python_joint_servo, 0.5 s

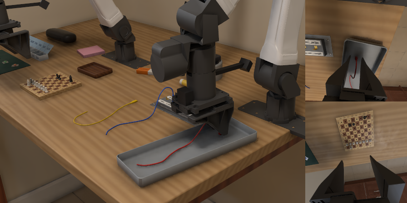R joints 0 25 74 81 88 -2, 398 -296 117, -1 4 -100, -3 100 4, 75. L joints 12 -10 137 54 90 5, 216 262 22, -1 0 -100, 14 99 0, 31. Camera 820 838 481, -54 -72 -42, -78 63 -7
right.servo_j([-0.005, 0.444, 1.298, 1.412, 1.530, -0.034])
right.gripper.move(0.075)
left.servo_j([0.216, -0.172, 2.387, 0.937, 1.570, 0.080])
left.gripper.move(0.031)

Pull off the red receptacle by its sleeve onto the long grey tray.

left.servo_j([0.216, -0.241, 2.184, 1.209, 1.570, 0.082])
left.gripper.move(0.067)
